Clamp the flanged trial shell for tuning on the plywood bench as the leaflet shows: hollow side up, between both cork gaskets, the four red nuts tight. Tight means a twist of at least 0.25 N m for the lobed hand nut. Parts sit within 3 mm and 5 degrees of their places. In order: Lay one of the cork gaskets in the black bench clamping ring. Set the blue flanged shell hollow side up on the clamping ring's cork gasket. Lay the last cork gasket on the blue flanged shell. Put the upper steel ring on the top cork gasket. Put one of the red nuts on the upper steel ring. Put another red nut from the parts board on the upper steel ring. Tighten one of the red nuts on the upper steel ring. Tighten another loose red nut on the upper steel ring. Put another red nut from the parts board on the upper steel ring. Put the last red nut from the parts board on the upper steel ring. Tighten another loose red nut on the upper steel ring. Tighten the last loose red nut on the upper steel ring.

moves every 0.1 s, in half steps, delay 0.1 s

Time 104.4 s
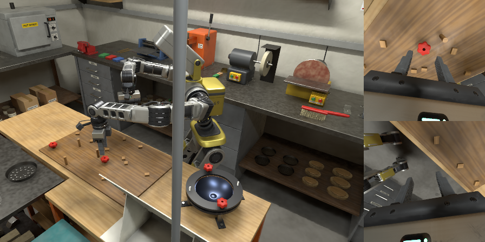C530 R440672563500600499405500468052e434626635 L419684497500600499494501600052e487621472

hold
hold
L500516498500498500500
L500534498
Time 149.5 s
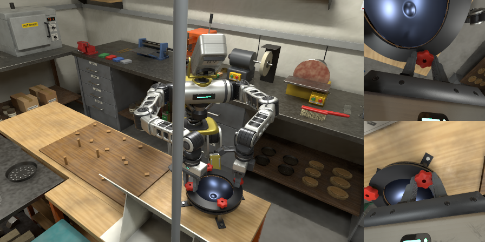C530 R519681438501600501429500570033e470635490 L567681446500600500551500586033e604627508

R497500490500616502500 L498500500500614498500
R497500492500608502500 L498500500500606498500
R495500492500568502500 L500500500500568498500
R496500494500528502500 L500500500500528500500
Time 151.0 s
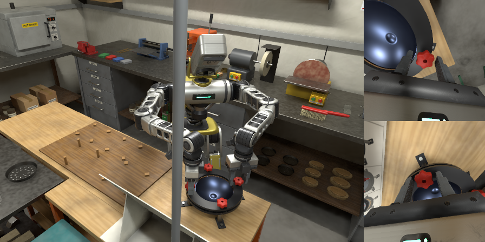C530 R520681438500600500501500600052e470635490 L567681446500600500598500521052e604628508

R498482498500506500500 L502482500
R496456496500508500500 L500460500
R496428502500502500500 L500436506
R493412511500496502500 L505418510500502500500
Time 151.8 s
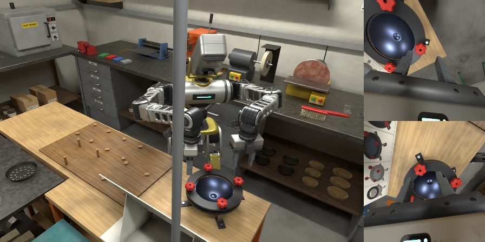C530 R517658443500600500499500600052e467623492 L570659451500600500599500516052e607617511

R460478601502470500500e409460543 L545474587500518500500
R455492614502468500500e405474549 L552488598502520500500
R455500614502468500500e411492549 L556498606502520500500
R456502606502470500500 L556500608502522500500
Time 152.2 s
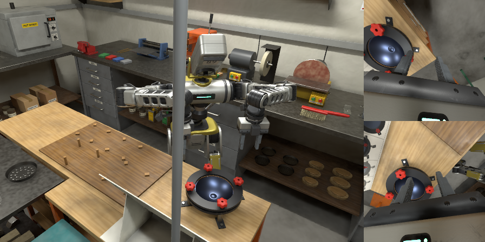C530 R508652465500600499477501597052e448614501 L579653469501600499600499504052e627614521

R466502581502476500500 L554502602502520500500
R478502554502484500500 L549500591502518500500
R490502527502490500500 L537502567502514500500
R497500510 L523502544502510500500e529504536
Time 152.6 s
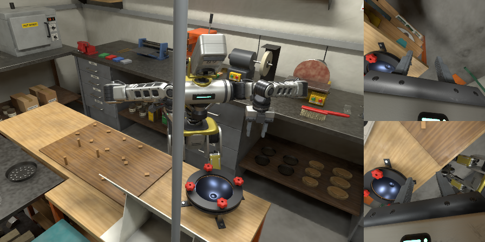C530 R500652483500600499460501592052e435616509 L591652492501600499599499488052e645616536

L512502523
hold
L500500502
L500500500
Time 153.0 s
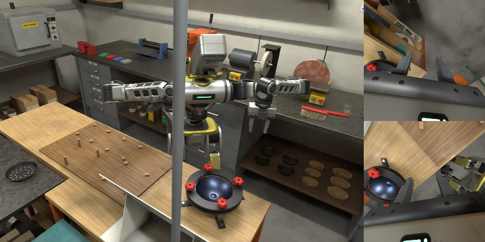C530 R500652484500600500458500591052e435616509 L594653498501600499599499484052e649617541

hold
hold
hold
hold
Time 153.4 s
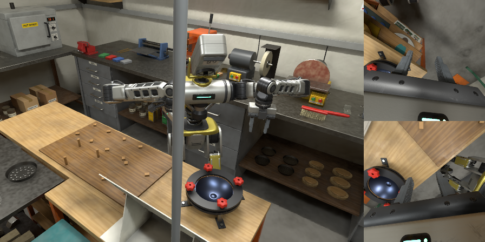C530 R500652484500600500458500591052e435616509 L594653498501600500599499484052e649617540

hold
hold
hold
hold
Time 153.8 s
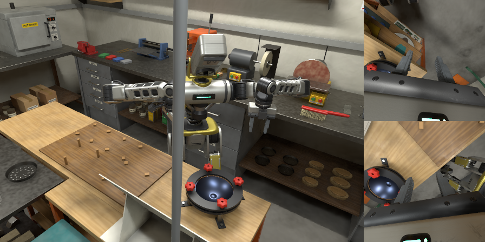C530 R500652484500600500458500591052e435616509 L594653498501600500599499484052e649617540

done
